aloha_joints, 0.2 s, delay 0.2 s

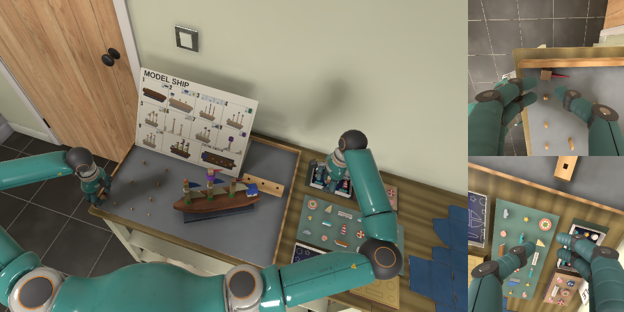R joints 105 110 -68 90 107 -98 8, 440 -527 987, 1 1 -100, 100 -1 1, 27, tips 0 -23 146, 12 21 147, -12 22 147. L joints 120 83 -93 122 -81 77 39, 444 238 862, 1 0 -100, 92 -40 0, 22, tips 0 20 145, 12 -19 147, -12 -19 146. Torso joints 378. Base. Camera -24 -143 1839, 55 -8 -83, -2 -100 8
[2.102, 1.454, -1.617, 2.122, -1.414, 1.338, 0.679, 0.18, 0.000, 0.020, 0.145, 0.012, -0.019, 0.147, -0.012, -0.019, 0.146, 1.826, 1.924, -1.194, 1.579, 1.859, -1.712, 0.145, 0.22, 0.000, -0.023, 0.146, 0.012, 0.021, 0.147, -0.012, 0.022, 0.147, 0.378, 0.000, 0.000, 0.000]

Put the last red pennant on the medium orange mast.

[2.084, 1.449, -1.623, 2.126, -1.435, 1.320, 0.680, 0.18, 0.000, 0.020, 0.145, 0.012, -0.019, 0.147, -0.012, -0.019, 0.146, 1.825, 1.923, -1.195, 1.579, 1.859, -1.711, 0.145, 0.22, 0.000, -0.022, 0.145, 0.012, 0.021, 0.147, -0.012, 0.022, 0.147, 0.378, 0.000, 0.000, 0.000]
